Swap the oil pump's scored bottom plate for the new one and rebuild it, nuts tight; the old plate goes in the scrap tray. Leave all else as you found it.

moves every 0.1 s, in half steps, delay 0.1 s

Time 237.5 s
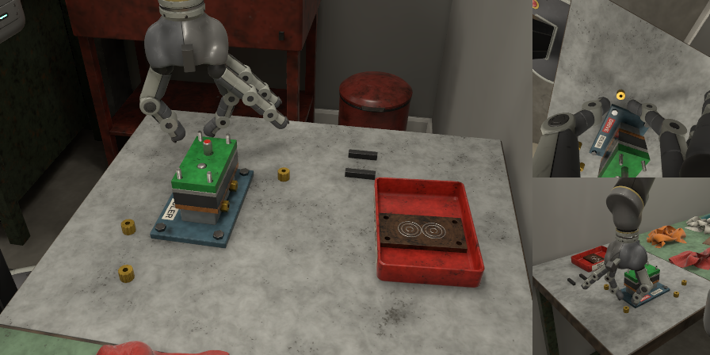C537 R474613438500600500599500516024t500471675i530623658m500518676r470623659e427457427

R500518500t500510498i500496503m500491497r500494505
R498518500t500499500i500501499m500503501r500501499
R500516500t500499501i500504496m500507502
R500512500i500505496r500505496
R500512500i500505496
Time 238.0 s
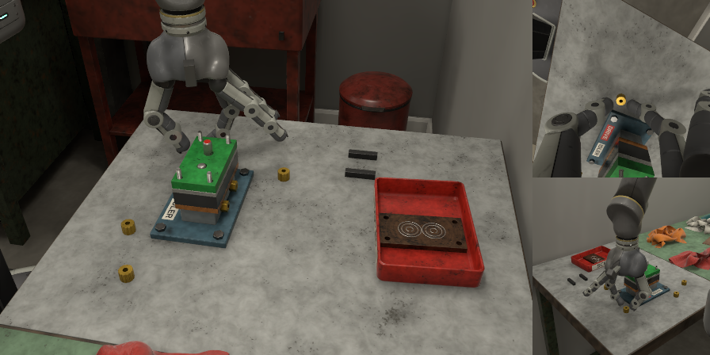C537 R474618438500600500599500516022t500475675i530621660m500520677r470623658e431460428

R500512500
R500510500i500502498
R500506500
R500504500i500502498
R500504500
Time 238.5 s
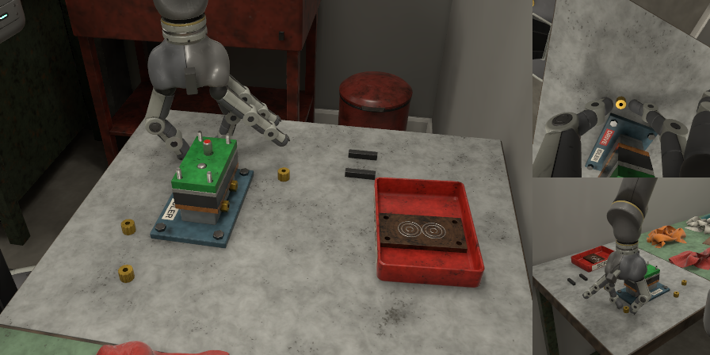C537 R474621438500600500599500516024t500475676i530623659m500522678r470625657e434462428

hold
hold
Rt500503500i500502498m500498500
Rt500505500m500496500
hold
Rt500505500m500496500
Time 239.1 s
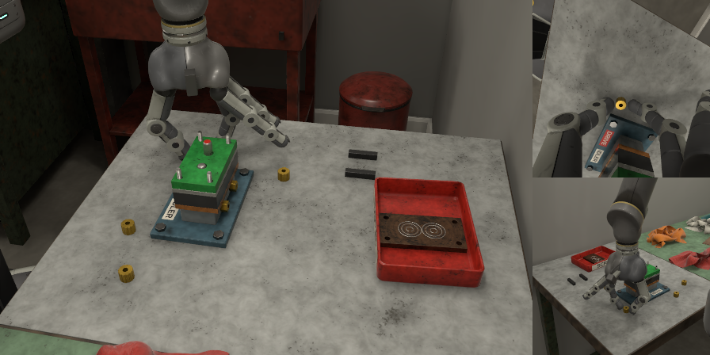C537 R474621438500600500599500516019t500478676i530622660m500520678r470625657e434462428

Rt500501500m500498500
Rt500505498i500501499m500493497r500498502
Rt500509497i500497502m500486495r500494505
Rt500511496i500493505m500484494r500491508
Ri500492506r500492507
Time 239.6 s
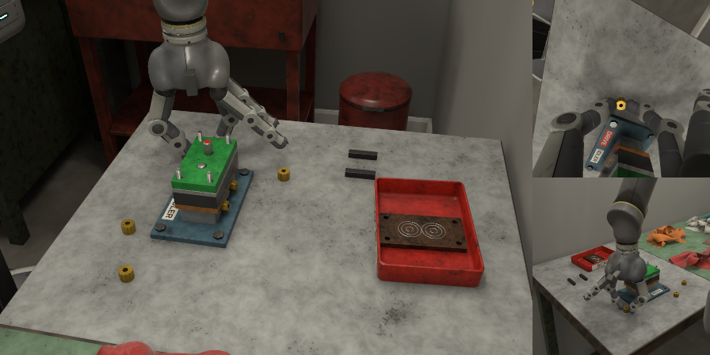C537 R474621438500600500599500516012t500481675i530617663m500516677r470621660e434462428

Ri500495503m500485494r500492506
Rt500510496i500499501r500492506
Ri500501499
hold
hold
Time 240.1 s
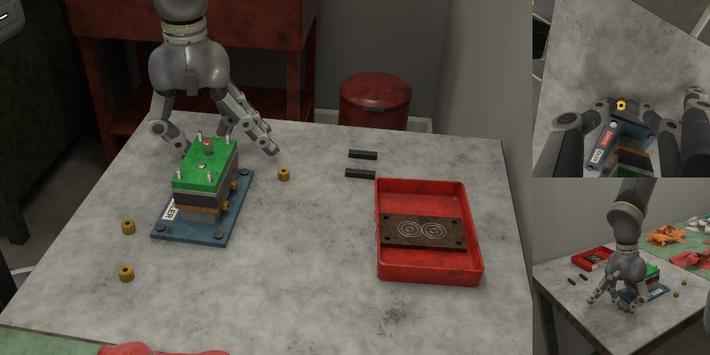C537 R474621438500600500599500516011t500481675i530606671m500516677r470609670e434462428

R500494500i500503498r500499500
R500484500
R500462498500496500500
R501442496500490500500r500495503
R501422487500474502500i500503498r500493504
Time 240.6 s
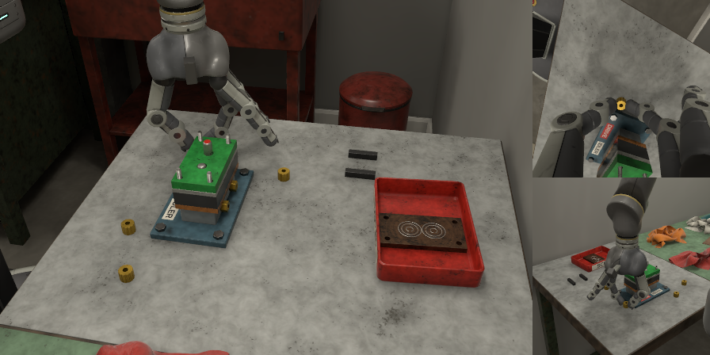C537 R475615438500600500598500518011t500482675i530605672m500516677r470607670e430460428

R503412479500454502500
R507422470500438500500
R508442463500428500500r500497501
R508454463500422502500
R510466461500418502500r500497501
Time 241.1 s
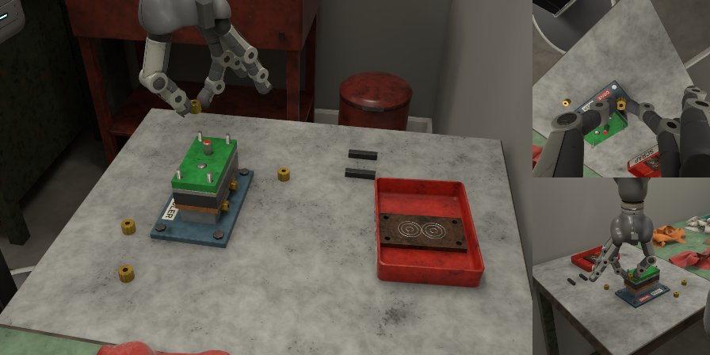C537 R476595430501600500575500566011t500482675i530605672m500516677r470599674e414451422

R509476459500416500500r500496502
R508488463500422500500
R506500470498434500500
R504506481498458500500
R502504491500484500500
